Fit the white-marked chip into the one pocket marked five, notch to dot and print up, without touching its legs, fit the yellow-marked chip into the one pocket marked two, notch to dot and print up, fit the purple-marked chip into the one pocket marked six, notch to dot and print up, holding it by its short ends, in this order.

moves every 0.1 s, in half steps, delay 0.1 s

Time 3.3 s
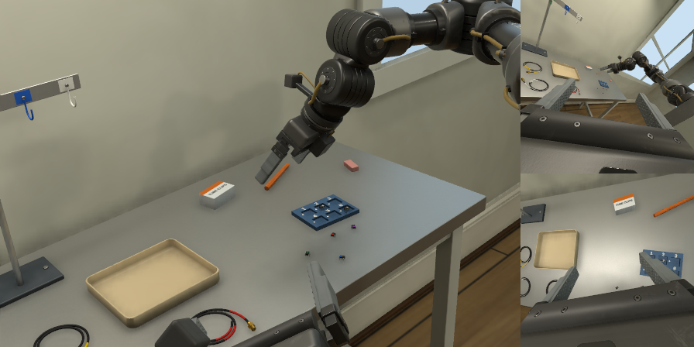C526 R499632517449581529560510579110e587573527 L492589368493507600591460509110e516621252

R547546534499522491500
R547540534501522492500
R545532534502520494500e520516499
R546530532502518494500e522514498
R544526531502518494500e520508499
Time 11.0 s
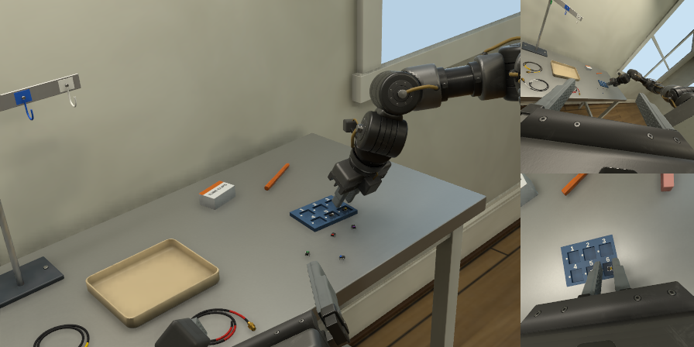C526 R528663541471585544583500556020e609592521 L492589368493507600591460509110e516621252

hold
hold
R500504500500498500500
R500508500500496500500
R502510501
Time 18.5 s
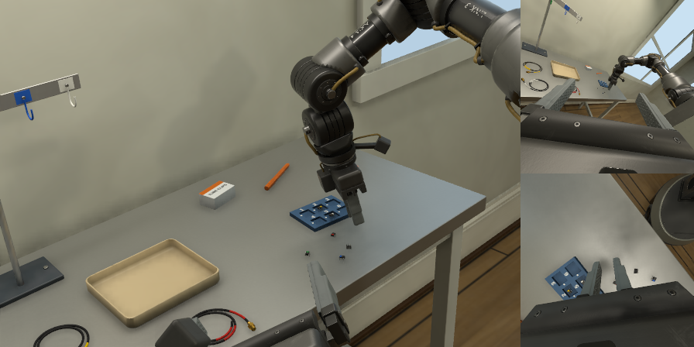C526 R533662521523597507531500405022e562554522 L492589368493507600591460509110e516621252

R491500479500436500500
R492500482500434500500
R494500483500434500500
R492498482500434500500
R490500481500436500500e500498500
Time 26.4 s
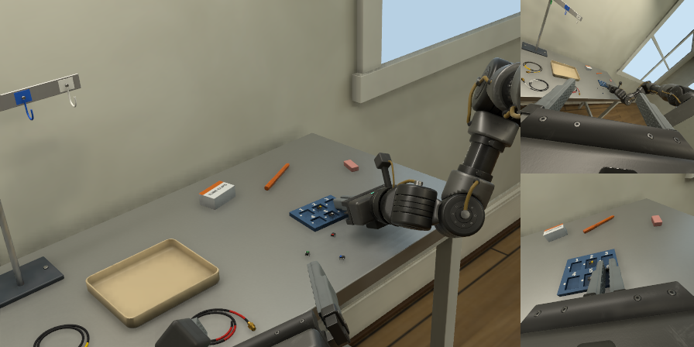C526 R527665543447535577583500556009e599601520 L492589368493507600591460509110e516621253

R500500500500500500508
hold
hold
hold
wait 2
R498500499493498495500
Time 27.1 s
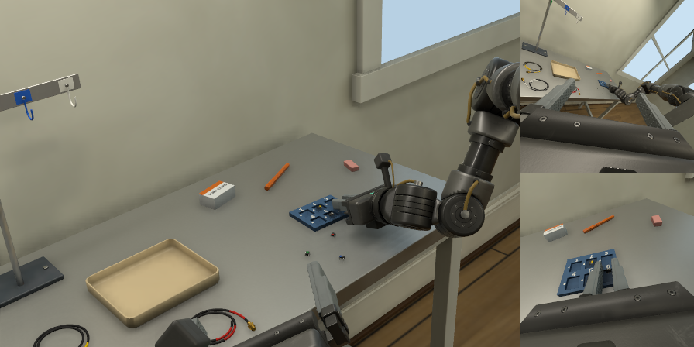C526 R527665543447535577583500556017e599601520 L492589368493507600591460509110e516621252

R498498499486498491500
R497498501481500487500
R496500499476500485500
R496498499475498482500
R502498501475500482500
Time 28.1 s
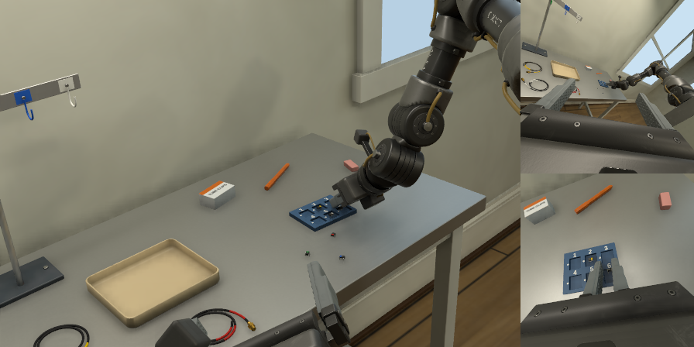C526 R526665544460572557582500558017e581555525 L492589368493507600591460509110e516621253

R502502501473500481500
R503502499480500484500
R501502498486500491500
R500502500491500495500
R500502500495500496500
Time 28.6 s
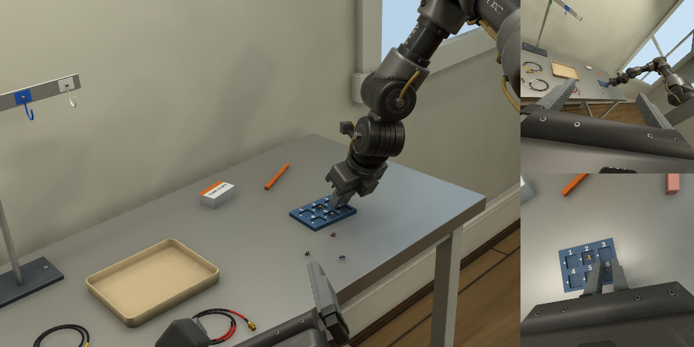C526 R527665544470586542582500557017e580551524 L492589368493507600591460509110e516621253

R500502500
R501502498
R501502498
hold
R500500500500500500492
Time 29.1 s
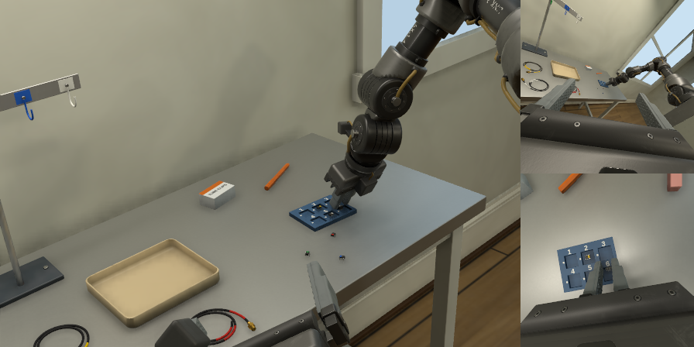C526 R527666543472587541582500557017e579551524 L492589368493507600591460509110e516621252

hold
hold
hold
R500500500500500500497
hold
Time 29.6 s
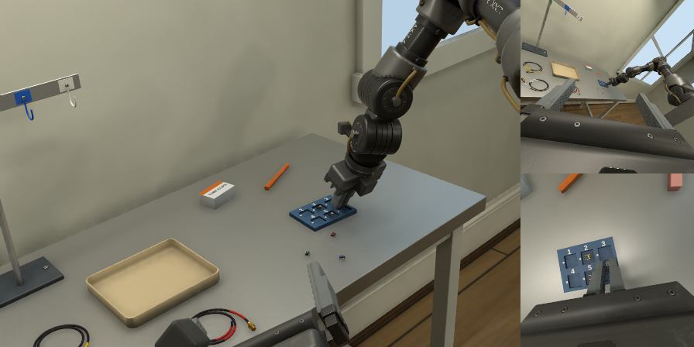C526 R527666544472587541582500557009e579551524 L492589368493507600591460509110e516621252

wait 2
R501498498505500504500
R501496498512500509500
R501494496520500514500
R501496496525500518500
R501496496530500522500
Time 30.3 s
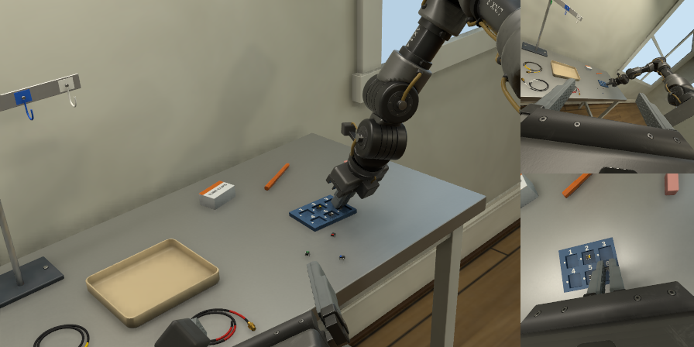C526 R527665543466580549582500557009e581553525 L492589368493507600591460509110e516621253

R501496498531500524500
R501498496530500522500
R501500498527500519500
R498500499523498517500
R501498503520500514500
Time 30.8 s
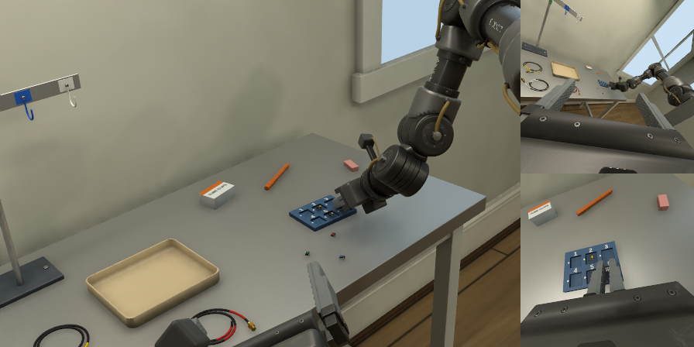C526 R527665542454559566582500557009e587569527 L492589368493507600591460509110e516621252

R505498504516500510500
R502498505511500506500
R499500504507500505500
R496500505
R497500503
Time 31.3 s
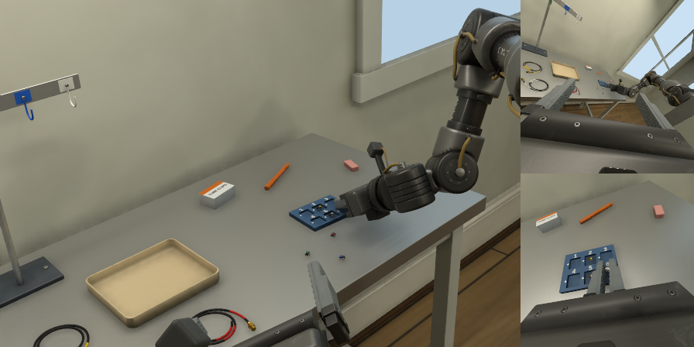C526 R527665543451550571582500557009e593582526 L492589368493507600591460509110e516621253

hold
hold
R500500500500500500508
hold
hold
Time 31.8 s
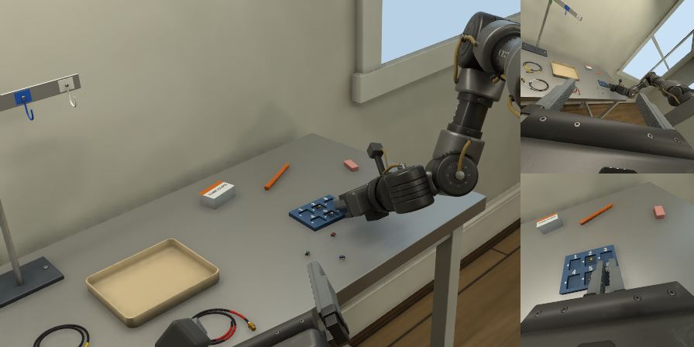C526 R527665543450549571582500557015e593582526 L492589368493507600591460509110e516621253

hold
hold
hold
R496500499493498495500
R496498499488498491500
R498498499481498487500
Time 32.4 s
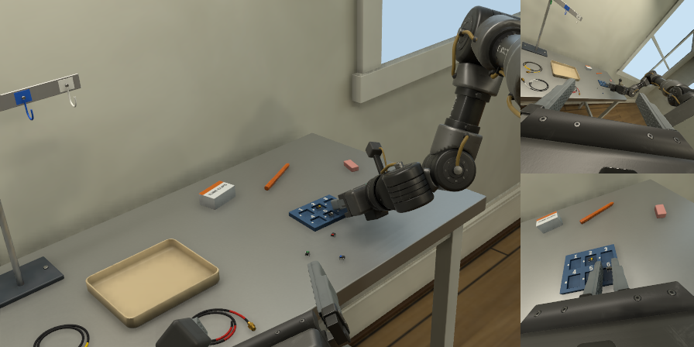C526 R526665543451553569582500558017e590575526 L492589368493507600591460509110e516621252

R500500500478500485500
R501498503473500481500
R503500503470500478500
R502500505469502476500
R503502503467502473500
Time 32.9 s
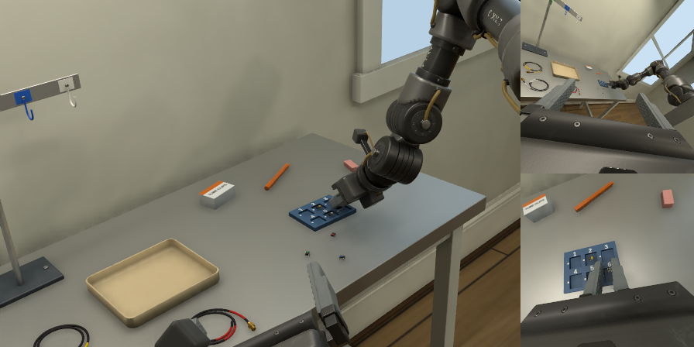C526 R526665544460574555581501558017e582555525 L492589368493507600591460509110e516621252

R501502503467500475500
R501500503469500476500
R499502502468500477500
R500502500468500477500e482496498
R499504502470498478500
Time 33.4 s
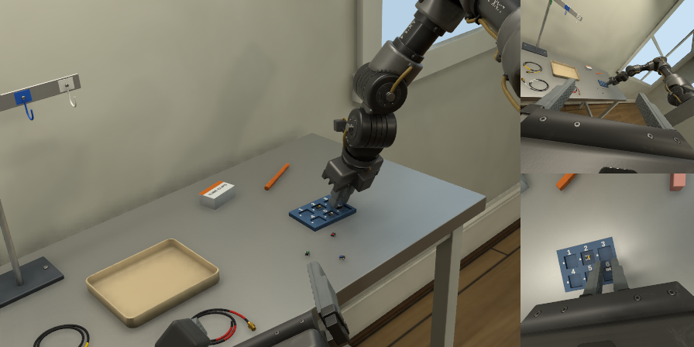C526 R526665544477592531581500558017e579550524 L492589368493507600591460509110e516621253

R499504502470498476500
R500504500470500478500
R500502500472500479500
R500502500477500483500
R498502499481500487500
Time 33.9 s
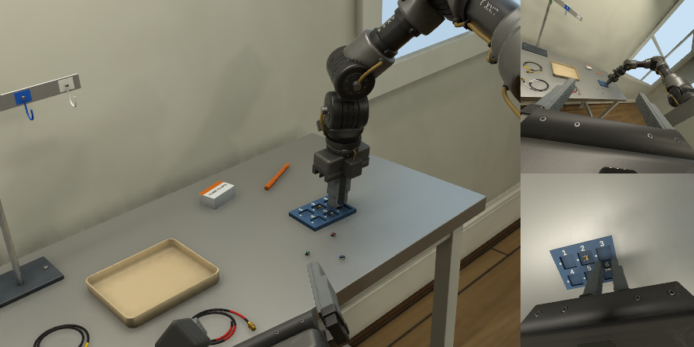C526 R526666545495600508581500559017e572553524 L492589368493507600591460509110e516621252

R499502497486500491500
hold
R500500500496500499500
R500502500
hold
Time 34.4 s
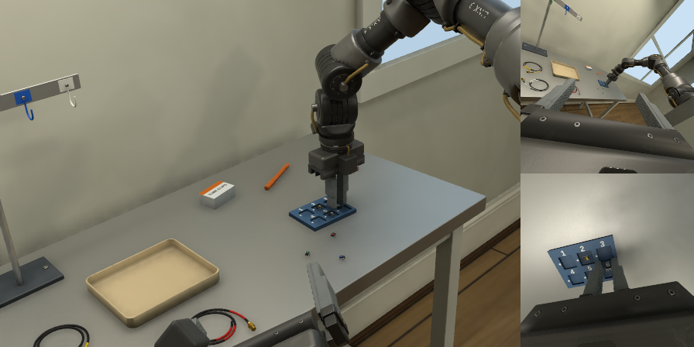C526 R526667544499600501581500559017e568554523 L492589368493507600591460509110e516621252

hold
R500500500500500500492
hold
hold
R500500500500500500497
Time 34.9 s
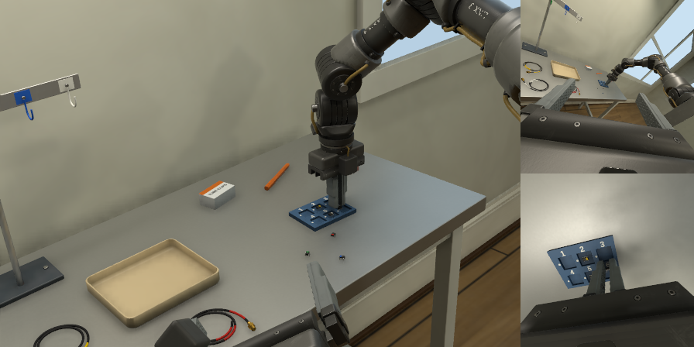C526 R526667544499600500581500559009e568554523 L492589368493507600591460509110e516621252

hold
hold
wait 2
R502496501506500502500
R503494499511500506500
R503494497519500513500
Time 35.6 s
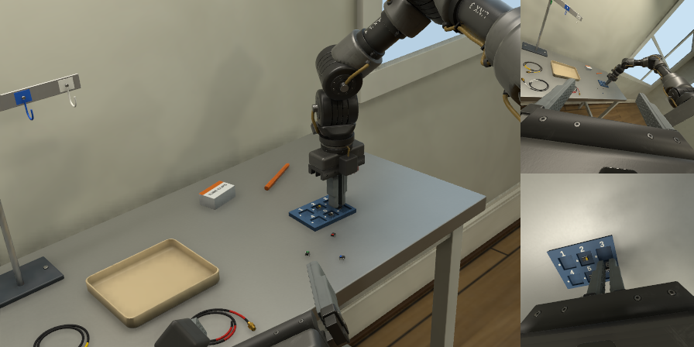C526 R526667544498600504581500559009e570554524 L492589368493507600591460509110e516621253

R501496496525500520500
R501498498530498522500
R501498498532498523500
R501496498532500523500
R501496496531502524500
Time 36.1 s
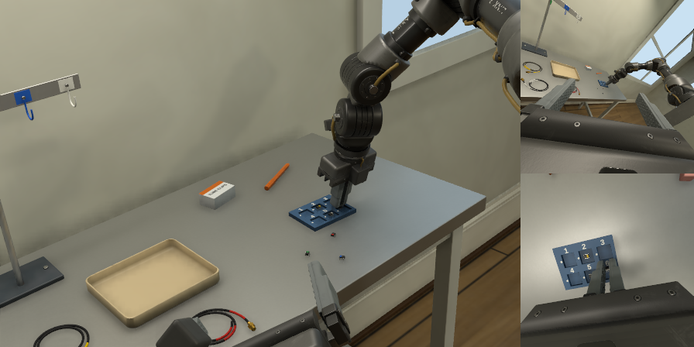C526 R526666544480594528581500559009e580552525 L492589368493507600591460509110e516621252

R501496498531500524500
R501496498531500524500
R501496498532500523500
R501498496531500524500
R501498496531498524500
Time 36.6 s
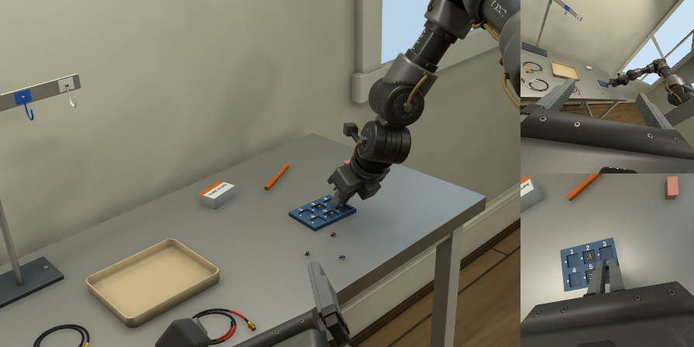C526 R526665543462576552581500559009e583555525 L492589368493507600591460509110e516621252

R501498496531498524500
R501498498530500522500
R501498498527500520500
R501498498525500518500
R503498499527500519500
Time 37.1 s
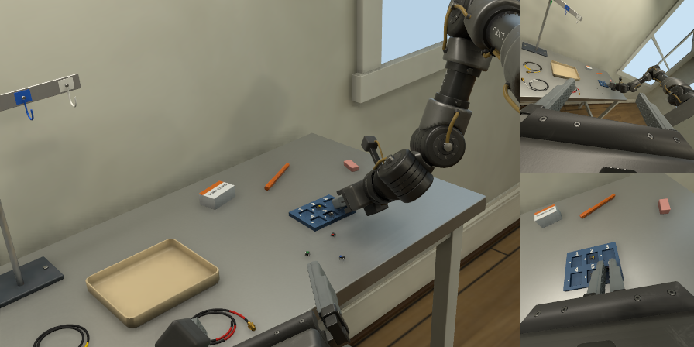C526 R527664542450554567581501559009e589573527 L492589368493507600591460509110e516621252

R504498501527500519500
R503498503523500517500
R503496503519500513500
R500498500514500509500e526558482
hold
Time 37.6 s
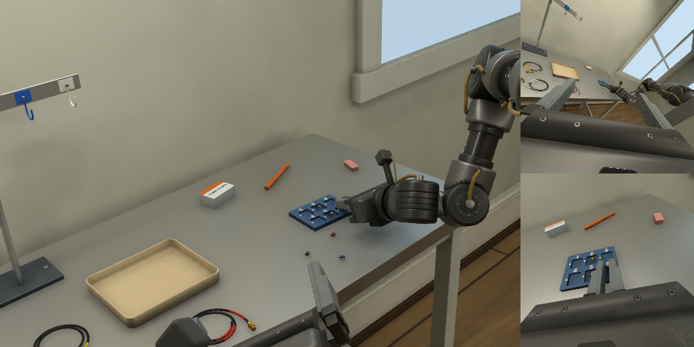C526 R528664542445537575581500559009e598598522 L492589368493507600591460509110e516621253

R500502500e519522490
hold
hold
hold
R498500499500500500508
hold
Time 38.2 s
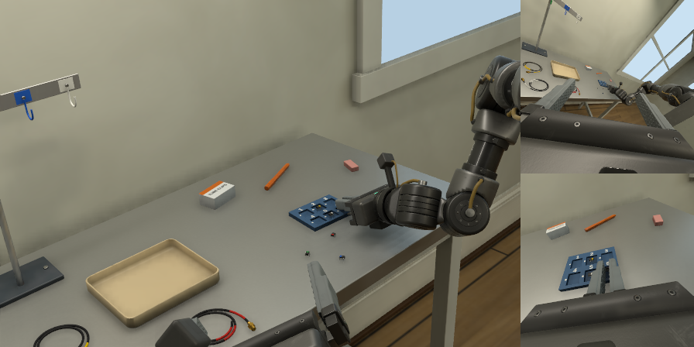C526 R528665542445535576581500559009e601600521 L492589368493507600591460509110e516621253

hold
hold
hold
hold
R500482500
R500462500498500499500e500466511
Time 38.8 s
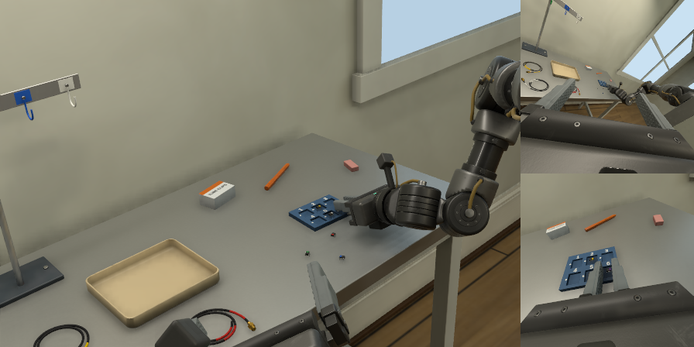C526 R528664542445535576581500559017e601600521 L492589368493507600591460509110e516621253

R496454499490498492500
R495456496480498486540
R492464493477498483540
R491474490478500483540
R495478492478502483540
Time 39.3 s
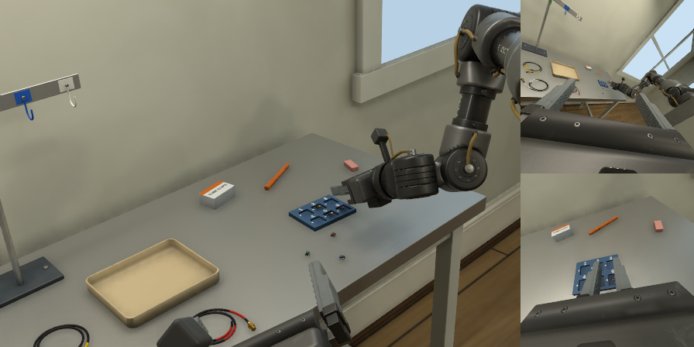C526 R526655541447549569580501560036e583565526 L492589368493507600591460509110e516621252

R500474494477502483540e411342463
R507474494477502481540e432366458
R507474494475502480540e443390453
R501476492475502480529e441406453
R497478490479502482500e452426457
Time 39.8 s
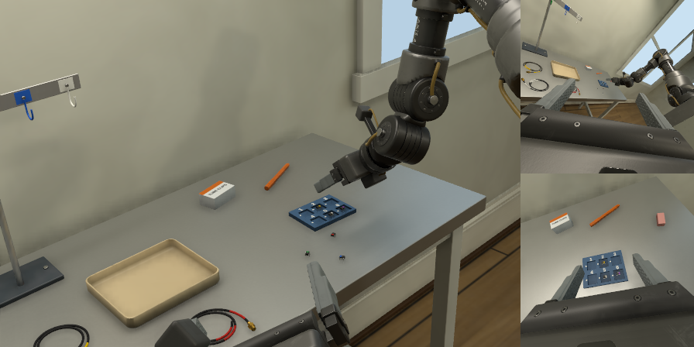C526 R525648539456568558580501560102e566534517 L492589368493507600591460509110e516621253

R496482488482502485500
R497486490487502489500
R498488493
R500492496497500497500
hold
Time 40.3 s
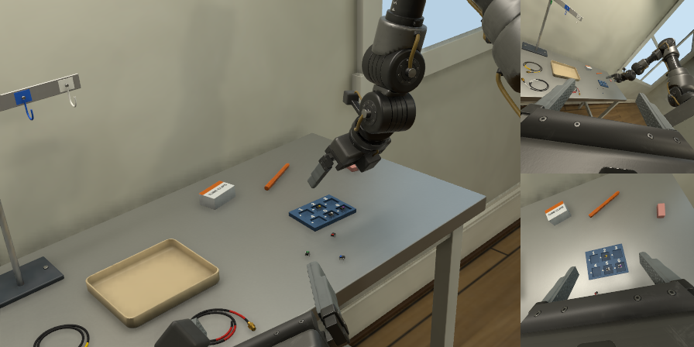C526 R525645536463578551581500559110e560525511 L492589368493507600591460509110e516621253

R500498500498500499500
R500500500
hold
hold
hold
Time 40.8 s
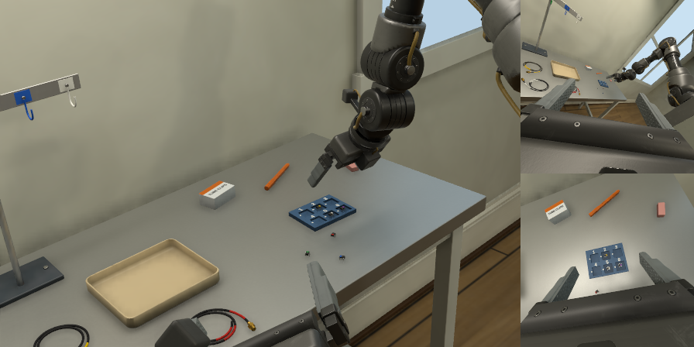C526 R524644536464579550581500559110e560525511 L492589368493507600591460509110e516621252

hold
hold
hold
hold
hold
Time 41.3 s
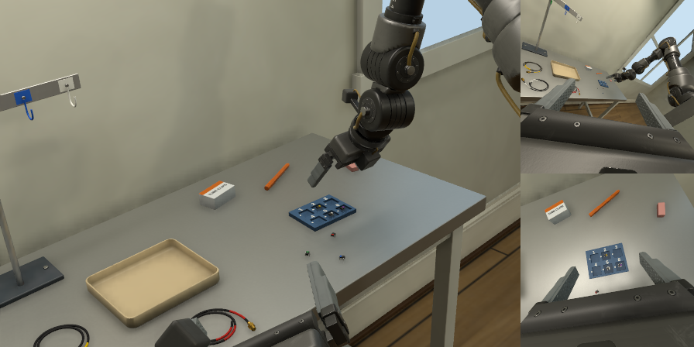C526 R524644536464579550581500559110e560525511 L492589368493507600591460509110e516621252

done
